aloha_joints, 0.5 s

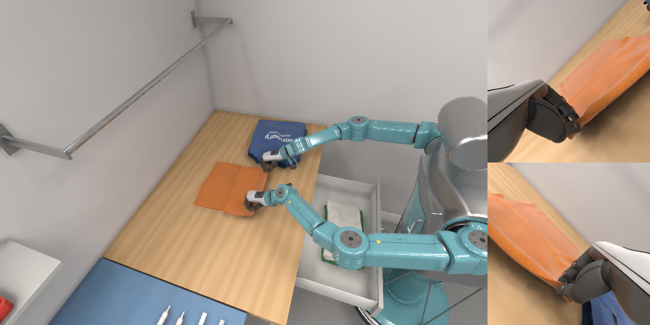R joints 94 17 -85 58 42 -49 53, 774 -116 828, 23 1 -97, 97 6 23, 0, tips 15 36 125, 21 50 126, 5 50 125. L joints 98 19 -94 62 45 -48 60, 766 118 829, 22 -1 -97, -97 5 -22, 0, tips 16 -36 124, 21 -51 126, 4 -49 125. Torso joints 177. Base. Camera 527 726 1730, 29 -66 -69, -94 -34 -6
[1.710, 0.328, -1.642, 1.082, 0.790, -0.839, 1.051, 0.00, 0.016, -0.036, 0.124, 0.021, -0.051, 0.126, 0.004, -0.049, 0.125, 1.632, 0.294, -1.483, 1.012, 0.732, -0.864, 0.931, 0.00, 0.015, 0.036, 0.125, 0.021, 0.050, 0.126, 0.005, 0.050, 0.125, 0.177, 0.000, 0.000, 0.000]

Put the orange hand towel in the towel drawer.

[1.784, 0.354, -1.594, 1.142, 0.837, -0.921, 1.006, 0.00, 0.020, -0.073, 0.105, 0.018, -0.026, 0.111, 0.005, -0.036, 0.117, 1.703, 0.323, -1.438, 1.082, 0.772, -0.952, 0.896, 0.00, 0.020, 0.075, 0.104, 0.018, 0.023, 0.111, 0.005, 0.037, 0.118, 0.177, 0.000, 0.000, 0.000]
